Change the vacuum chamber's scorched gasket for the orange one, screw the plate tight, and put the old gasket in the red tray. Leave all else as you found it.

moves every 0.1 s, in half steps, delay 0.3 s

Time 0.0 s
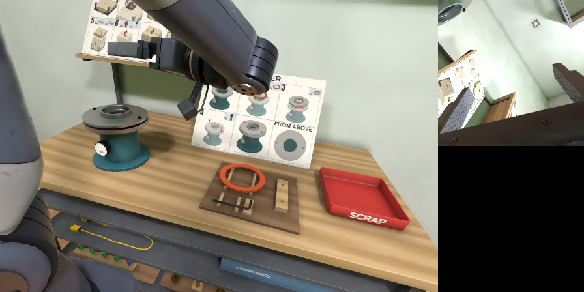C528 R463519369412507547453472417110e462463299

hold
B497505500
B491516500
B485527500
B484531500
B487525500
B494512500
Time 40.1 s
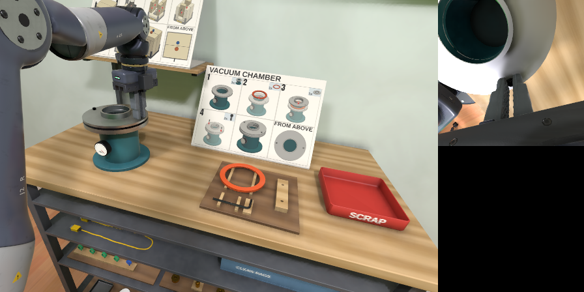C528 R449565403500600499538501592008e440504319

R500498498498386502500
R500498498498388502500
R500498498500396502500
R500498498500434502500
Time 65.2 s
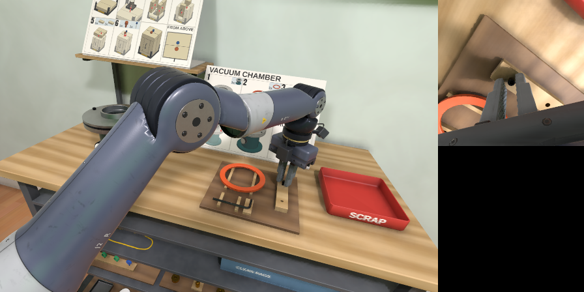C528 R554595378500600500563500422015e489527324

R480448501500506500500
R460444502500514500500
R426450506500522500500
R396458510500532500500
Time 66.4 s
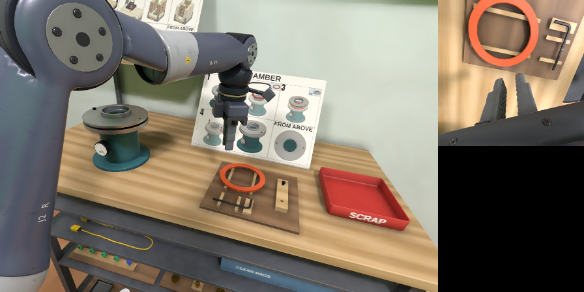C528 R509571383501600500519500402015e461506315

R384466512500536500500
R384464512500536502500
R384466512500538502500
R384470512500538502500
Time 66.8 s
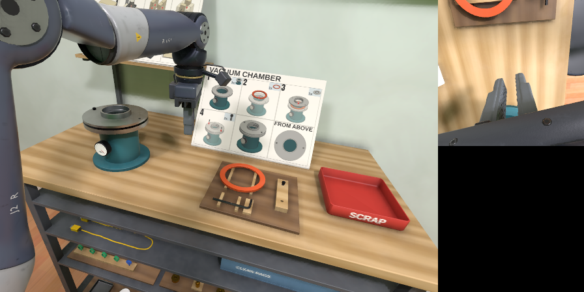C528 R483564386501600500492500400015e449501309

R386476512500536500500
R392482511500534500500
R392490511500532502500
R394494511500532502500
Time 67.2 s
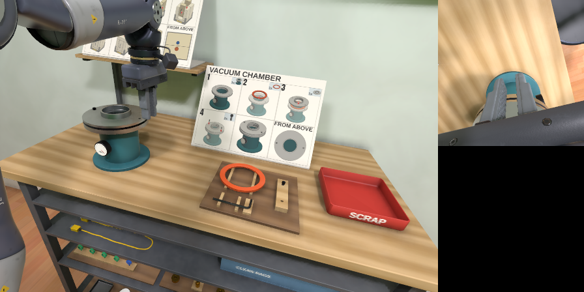C528 R457557389501600500464500407015e441499306

R397498514502534502500
R402500523502534500500
R420502543500532500500
R433506563500532502500
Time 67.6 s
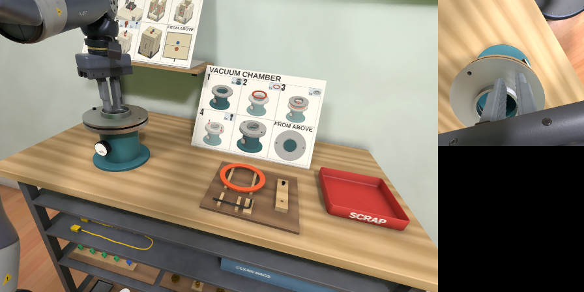C528 R433555392501600500442500419015e435499307

R451508577500532502500
R466512578500528502500
R480520556502522502500
R492524526502514500500
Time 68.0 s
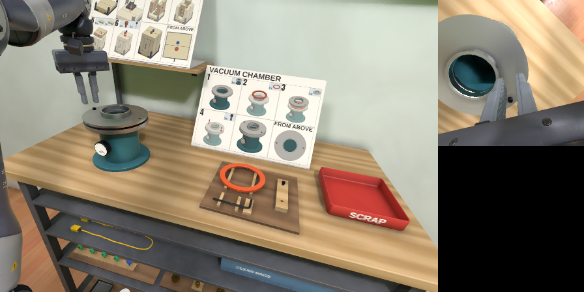C528 R416556403500600500423500436015e430503317

R499514506502508500500
hold
hold
hold
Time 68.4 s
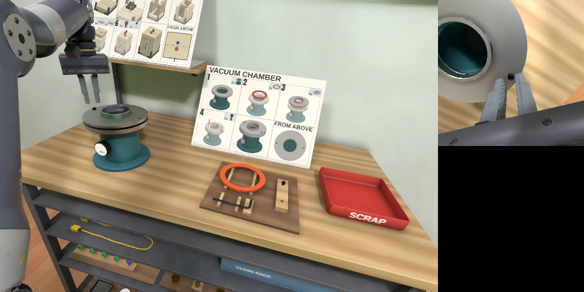C528 R412560413500600500415500448015e427510330

hold
hold
R504498497
hold
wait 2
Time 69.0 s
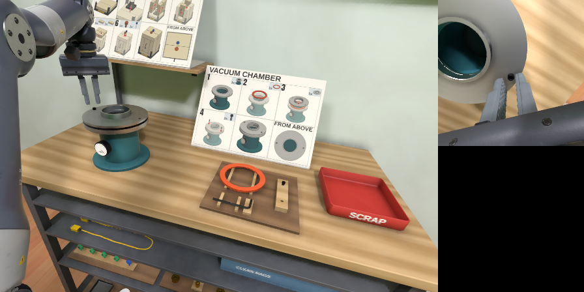C528 R412561413500600500414500448015e427510330

R500510500
R500520498498498500500
R500520498
R500516498
hold
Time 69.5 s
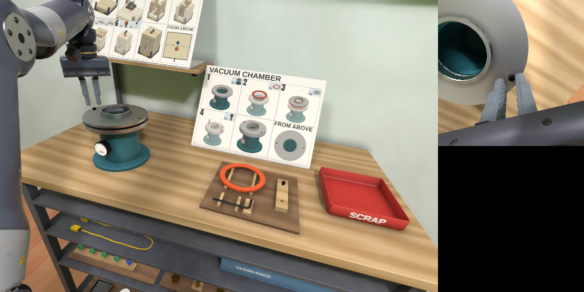C528 R412562413500600500414500448015e427510330

R502502498
hold
hold
R502498498500490500484
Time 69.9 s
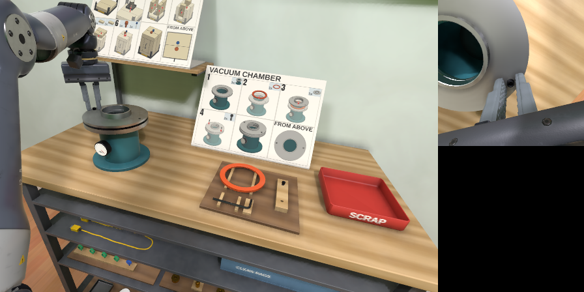C528 R412565413500600499415500448015e427510330

R502498498500476500500
R502498498500440502500
R502496498500406502500
R502496498500392502500
R502496498498388502500
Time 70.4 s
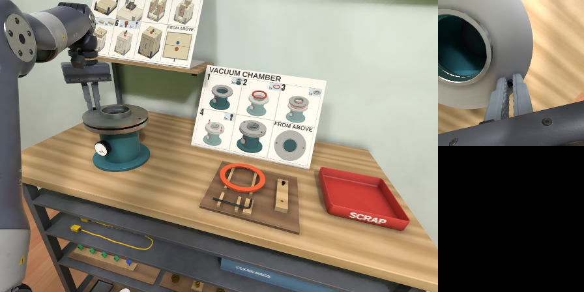C528 R412565413500600500423500436008e427510330

R500496498498390500500
R500496498500390500500
R500496498500388502500
R502496498498388502500
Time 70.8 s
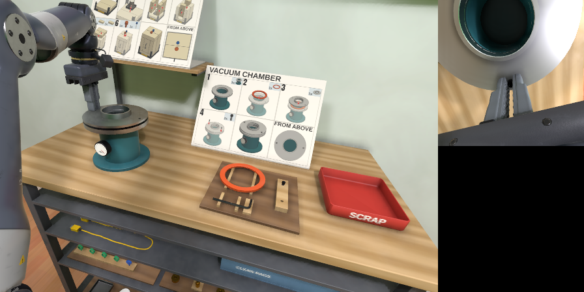C528 R412565413500600499495499400008e427510330

R502496498498390502500
R502496498498390502500
R502496498500388502500
R502496498500388502500
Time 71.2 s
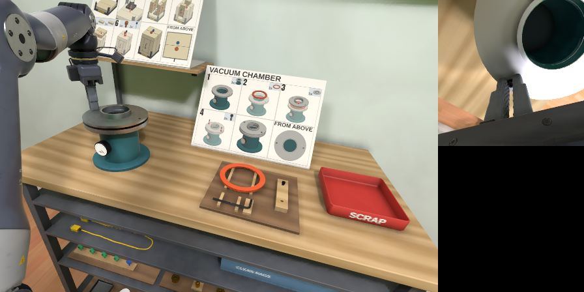C528 R412565413500600500572500430008e427510330

R502496498500390500500
R502496498500388500500
R502496498498390500500
R502496498498388500500
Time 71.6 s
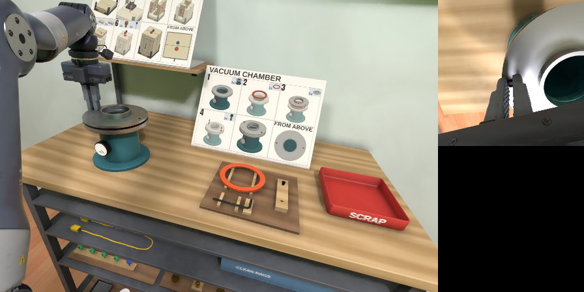C528 R412565413500600500600500508008e427510330

R502496498500388502500
R502496498500388502500
R502496498500388502500
R502496498500390500500
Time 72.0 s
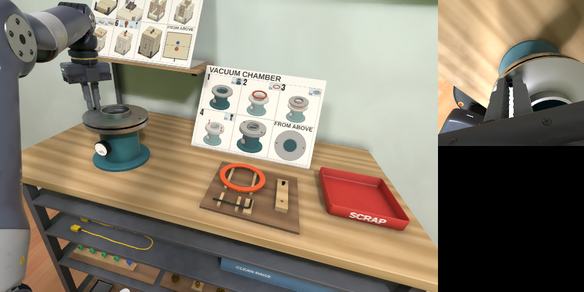C528 R412565413500600499560500580008e427510330

R502496498500390500500
R502496498498388502500
R502496498498390502500
R502496498500396500500
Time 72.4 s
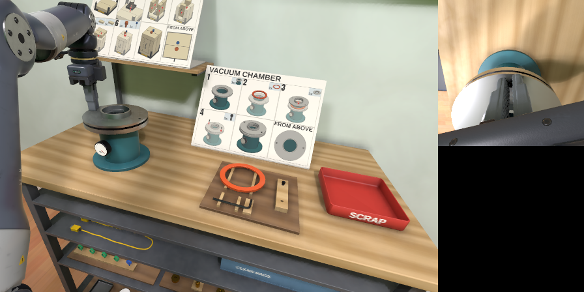C528 R412565413500600500479500598008e427510330

R502496498500436500500
R502496498500478500500
hold
hold
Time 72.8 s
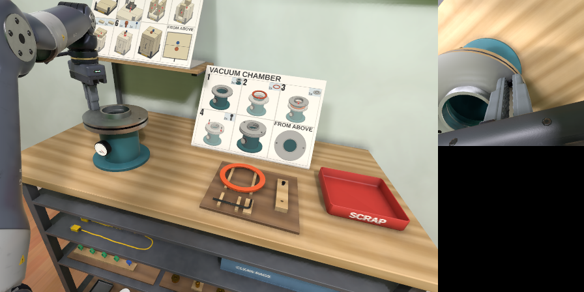C528 R412565413500600500417500555008e427510330

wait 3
R502494498
hold
hold
R502494498500510500515
R502494498500526500505
R502496498500560500500
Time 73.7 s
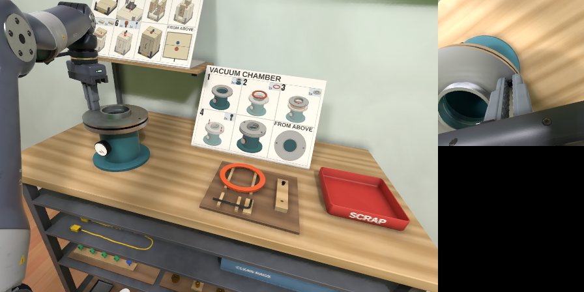C528 R412565413500600499415500552008e427510330

R502502498502592500500
R500500498502608500500
R500498498500610500500
R502498498500610498500
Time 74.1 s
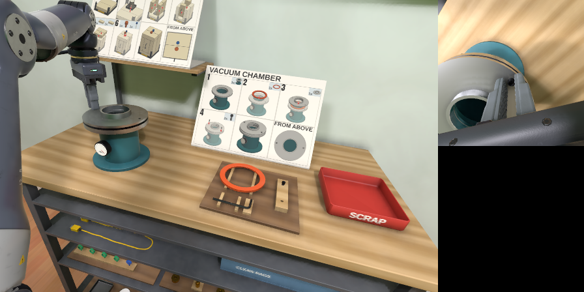C528 R412564413500600500437500577013e427510330

R502500498500608498500
R500498498500610500500
R502498500502610500500
R502498498502610498500
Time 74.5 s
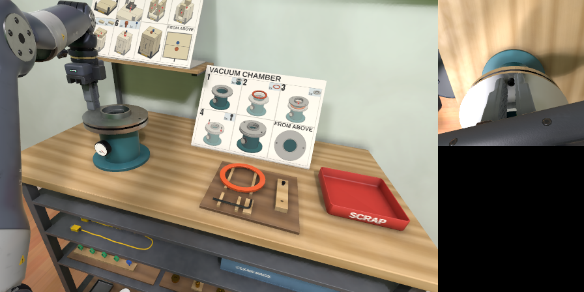C528 R412565413500600500514500599013e427510330

R502500498500612500500
R502500498500610500500
R502498498500610500500
R500498498502612498500
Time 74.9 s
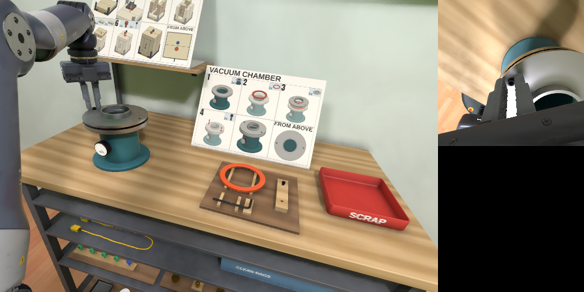C528 R412565413500600500583500555013e427510329

R502498500502612498500
R502498498500608500500
R502498498500608500500
R502498498502612500500
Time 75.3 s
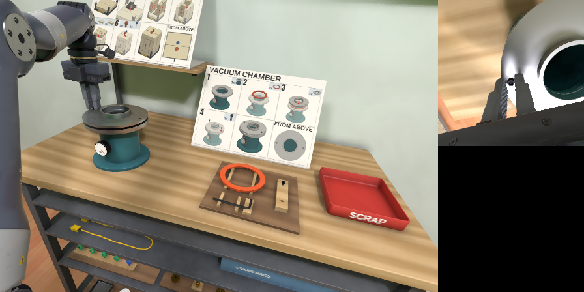C528 R412565413500600500596500474013e427510330

R502498498502610500500
R502498498500610500500
R500500500500610498500
R500500500502610498500
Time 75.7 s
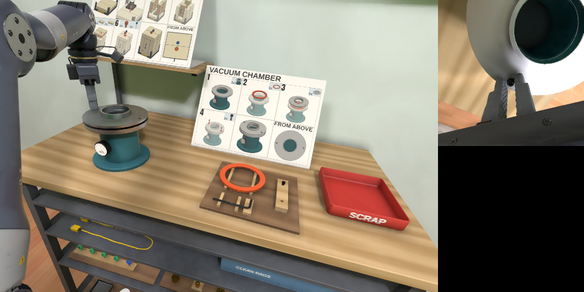C528 R412565413500600500545500411013e427510330

R502498498502610500500
R502498498502610500500
R502498498500602498500
R500498498500562500500
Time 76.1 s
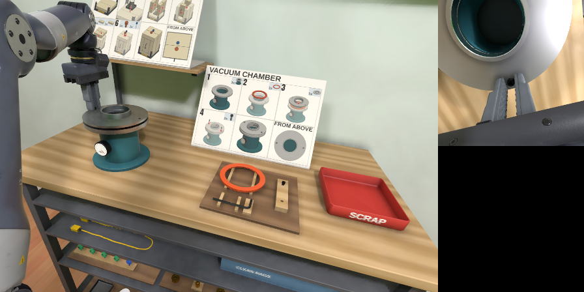C528 R412565413500600500463500407013e427510330

R502498498500522500500
hold
hold
hold
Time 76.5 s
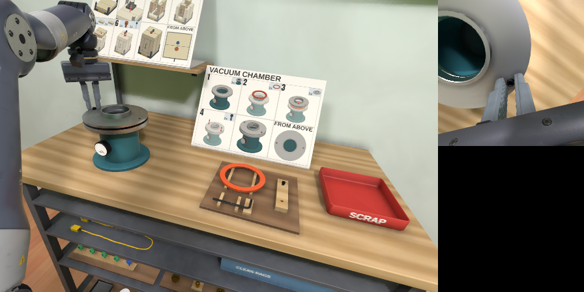C528 R412565413500600500418499443013e427510330

hold
R500500498
hold
R502500500
R502500500
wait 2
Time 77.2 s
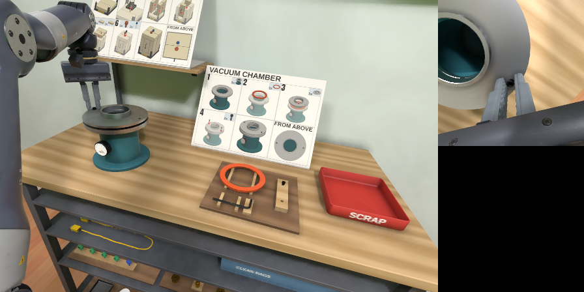C528 R412565413500600499417500444013e427510330

R501498496500490500487
R501498496500474500500
R500498498500442502500
R500498498500408502500
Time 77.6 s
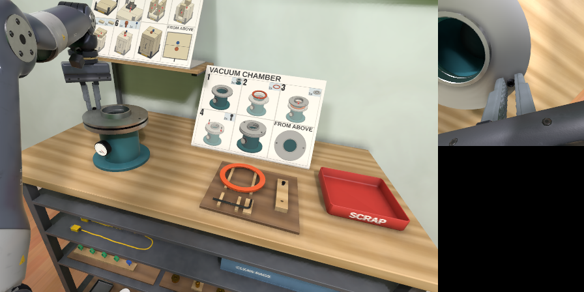C528 R412565413500600499418500443013e427510330

R500498498500392502500
R500498498500388502500
R499498496498390502500
R499498496498390502500
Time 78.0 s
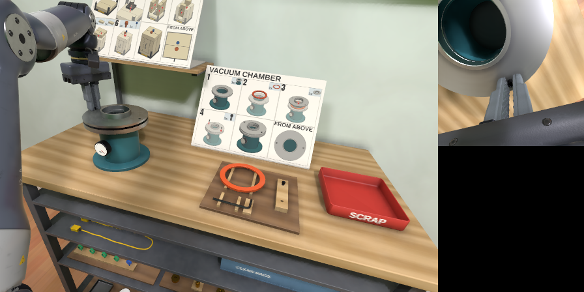C528 R412565413500600500458500409008e427510330

R499498496498390502500
R499498496498390502500
R499498496498390502500
R499498496498390500500
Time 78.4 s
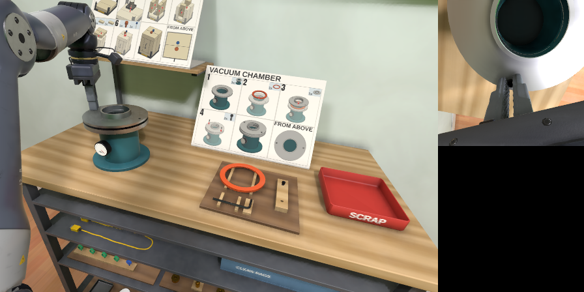C528 R412565413500600500540500408008e427510329

R499498496498390500500
R499498496498388502500
R499498496498390502500
R499498496498390502500
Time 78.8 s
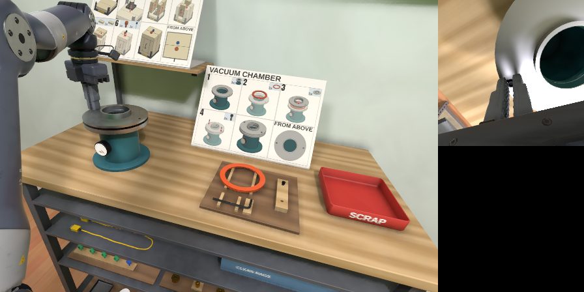C528 R412565413500600500595500468008e427510330

R499498496498390502500
R499498496498390502500
R501498496498390500500
R501498496498390500500
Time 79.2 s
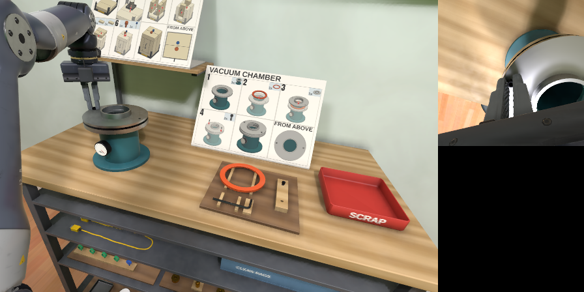C528 R412565413500600500586500550008e427510330

R501498496498392502500
R501498496498390502500
R501498496498390502500
R501498496500390500500
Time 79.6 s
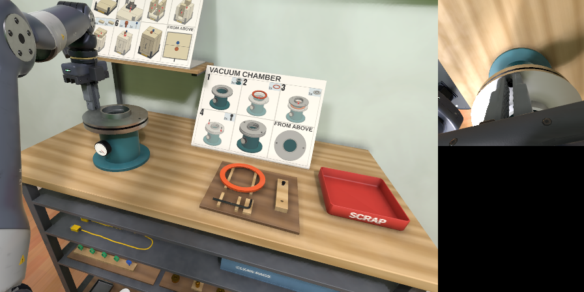C528 R412565413500600500520500598008e427510330

R501498496500390500500
R502498498498398502500
R500498498498438502500
R500498498500478500500
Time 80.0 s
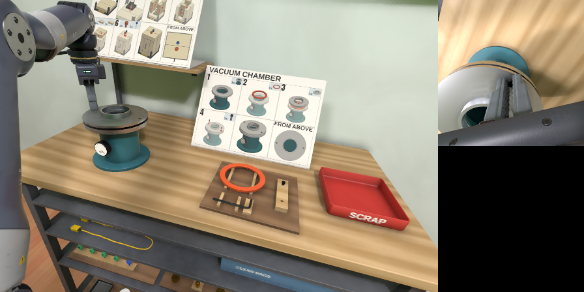C528 R412565413500600500441500580008e427510329

hold
hold
R502498498500510500515
R502498498500526500505
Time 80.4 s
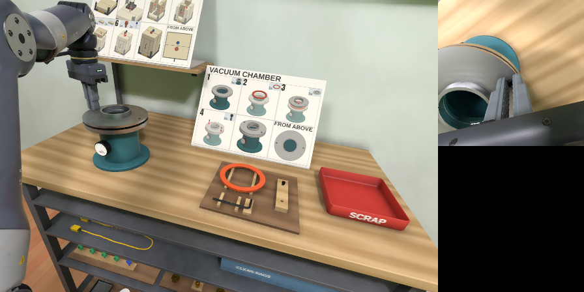C528 R412565413500600500414500552008e427510330

R502498498500560500500
R502498498500592500500
R502498498500606500500
R502498498502610498500
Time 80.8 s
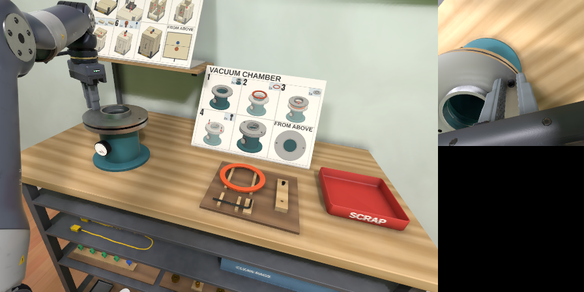C528 R412565413500600500424500565013e427510330

R500498498502610498500
R500498498500610500500
R502500500500612500500
R502500500500612498500
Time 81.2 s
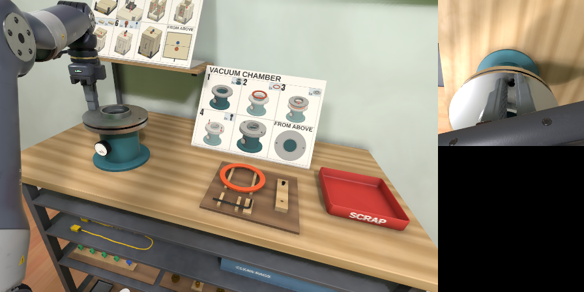C528 R412565413500600500493500600013e427510329

R502498498502610498500
R502498498502608500500
R502498498502608500500
R502498498500610500500
